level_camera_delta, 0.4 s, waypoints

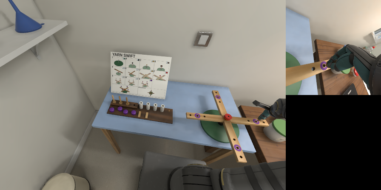R 632 546 307, 2 100 -2, 85 0 53, 0, tips 12 32 104, 17 40 104, 3 47 105. Base. Camera 682, 0 76 65, 100 0 0

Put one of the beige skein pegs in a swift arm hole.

R500523502501500504500t502509497i500497498m500493496 B500500500
